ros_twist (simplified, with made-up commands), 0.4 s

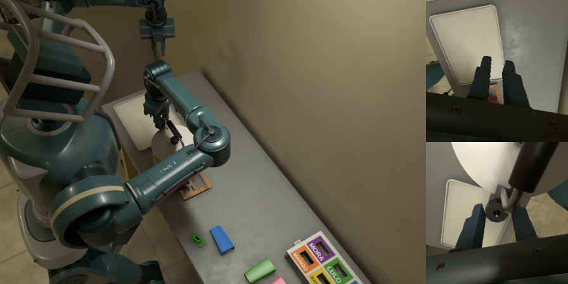R 331 138 185, 0 1 -100, -81 -58 -1, 32. L 420 380 247, 0 0 -100, 95 -31 0, 16. Base. Camera 63 -684 1214, 29 53 -80, 90 -44 4

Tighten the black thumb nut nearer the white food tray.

right_twist: {linear: {x: 0.000, y: 0.000, z: 0.000}, angular: {x: 0.00, y: 0.00, z: 0.25}}
right_gripper: {position: 0.015}
left_twist: {linear: {x: 0.000, y: 0.000, z: 0.000}, angular: {x: 0.00, y: 0.00, z: 0.00}}
left_gripper: {position: 0.016}
cmd_vel: {linear: {x: 0.000, y: 0.000}, angular: {z: 0.000}}
